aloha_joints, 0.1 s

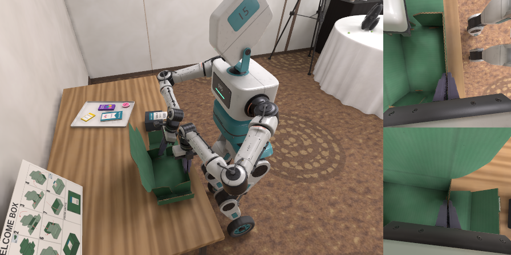R joints 76 18 -96 106 51 -86 95, 460 -28 47, 39 -3 -92, -6 -100 0, 3. L joints 71 43 -85 122 72 -90 -10, 361 144 60, 3 0 -100, -100 -2 -3, 5. Torso joints 351. Base. Camera 559 840 953, -23 -73 -65, -95 31 0
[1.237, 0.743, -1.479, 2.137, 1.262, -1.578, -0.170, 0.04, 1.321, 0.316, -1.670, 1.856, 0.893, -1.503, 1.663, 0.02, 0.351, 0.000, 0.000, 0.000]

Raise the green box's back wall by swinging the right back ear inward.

[1.228, 0.739, -1.486, 2.125, 1.242, -1.565, -0.155, 0.00, 1.307, 0.316, -1.671, 1.834, 0.913, -1.474, 1.631, 0.00, 0.350, 0.000, 0.000, 0.000]
